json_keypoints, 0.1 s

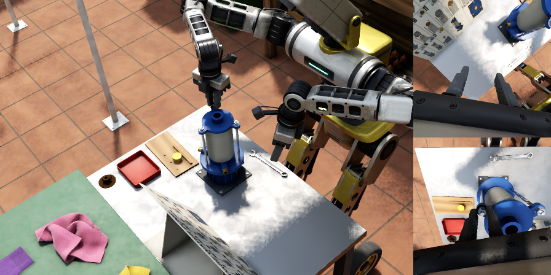R 359 -204 279, 0 0 -100, -22 98 0, 18. L 388 114 337, 15 -21 -97, -80 -59 0, 50. Base. Camera 1080 853 1438, -38 -59 -71, -78 62 -10
{"right": {"points": [358.9, -205.0, 399.0, 363.2, -223.0, 278.9, 354.8, -185.9, 279.1]}, "left": {"points": [369.9, 139.0, 452.7, 360.4, 93.5, 336.7, 416.6, 135.0, 336.8]}, "base": [0.0, 0.0, 0.000]}

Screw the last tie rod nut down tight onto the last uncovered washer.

{"right": {"points": [358.9, -205.4, 399.0, 361.3, -214.5, 279.0, 356.8, -195.0, 279.1]}, "left": {"points": [369.9, 139.0, 452.6, 360.4, 93.5, 336.6, 416.5, 135.0, 336.7]}, "base": [0.1, 0.0, 0.000]}
